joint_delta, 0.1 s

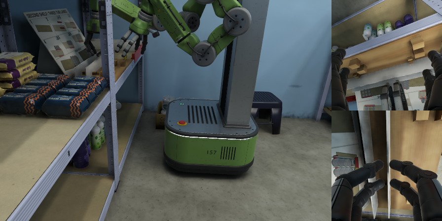R joints -32 25 56 37 115 149 -30, 555 83 569, 10 -1 -99, -99 0 -10, 8, tips 19 -12 146, 18 12 146, -18 13 147, -18 -12 146. L joints -14 -48 77 111 114 154 13, 388 123 591, 41 -10 -91, 40 91 8, 126, tips 18 74 147, 18 -74 147, -18 -74 147, -18 74 147. Torso joints 265. Base. Camera 173 1316 817, 4 -92 -39, -100 -6 3

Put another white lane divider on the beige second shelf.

R498490476525518479520501t500500500i500500500m500500499r500500500 Li500500500m500501500r500501500 B500500500
